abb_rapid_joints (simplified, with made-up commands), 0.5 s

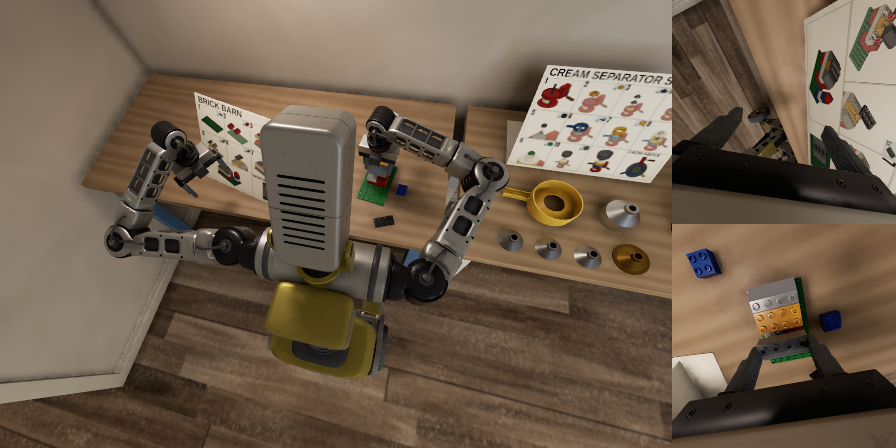R joints 92 26 -81 100 -87 99 83, 423 -65 94, 0 0 -100, -16 -99 0, 63. L joints 111 101 -83 123 -78 115 -99, 256 430 152, 0 0 -100, 83 -55 0, 110. Torso joints 251. Base. Camera -112 -133 907, 36 18 -92, 22 -97 -10
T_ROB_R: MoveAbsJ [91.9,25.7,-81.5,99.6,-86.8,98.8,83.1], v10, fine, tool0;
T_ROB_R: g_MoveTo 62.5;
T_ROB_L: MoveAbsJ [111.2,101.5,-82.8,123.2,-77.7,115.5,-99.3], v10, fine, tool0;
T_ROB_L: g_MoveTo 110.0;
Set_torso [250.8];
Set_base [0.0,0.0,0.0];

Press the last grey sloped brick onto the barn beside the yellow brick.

T_ROB_R: MoveAbsJ [90.7,25.9,-82.4,100.1,-88.2,98.0,83.3], v30, fine, tool0;
T_ROB_R: g_MoveTo 52.5;
